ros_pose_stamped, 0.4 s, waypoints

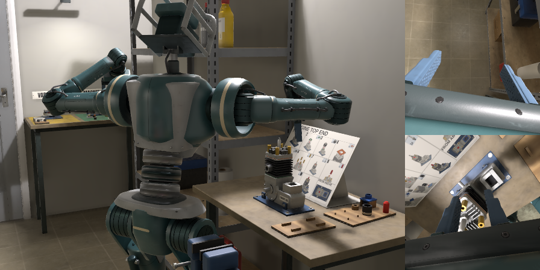R 488 -251 276, 11 -7 -99, -89 -45 -7, 38. L 339 530 422, 46 49 -74, 72 -69 0, 95. Base. Camera -1178 -864 612, 83 52 -18, 53 -85 -1
right_pose: {position: {x: 0.4885, y: -0.2515, z: 0.2762}, orientation: {x: -0.850, y: 0.523, z: -0.066, w: 0.002}}
right_gripper: {position: 0.0379}
left_pose: {position: {x: 0.3393, y: 0.5296, z: 0.4220}, orientation: {x: -0.858, y: -0.367, z: -0.329, w: 0.142}}
left_gripper: {position: 0.0950}
base: {forward: 0.0000, left: 0.0000, turn_left: 0.000}

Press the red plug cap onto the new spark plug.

right_pose: {position: {x: 0.4886, y: -0.4069, z: 0.2249}, orientation: {x: -0.894, y: 0.405, z: -0.191, w: -0.015}}
left_pose: {position: {x: 0.3393, y: 0.5296, z: 0.4221}, orientation: {x: -0.858, y: -0.367, z: -0.329, w: 0.143}}
base: {forward: -0.0002, left: 0.0000, turn_left: 0.000}
